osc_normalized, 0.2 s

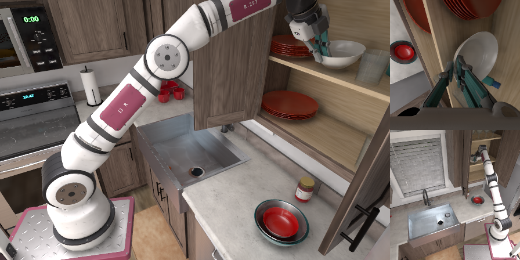R 275 -732 705, 14 -60 -79, 17 -77 61, 7. Camera -382 -264 912, 83 -11 -55, -14 -99 -1

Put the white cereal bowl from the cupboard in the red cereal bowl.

[-0.002, -0.003, 0.005, 0.000, 0.000, 0.000, 1.00]
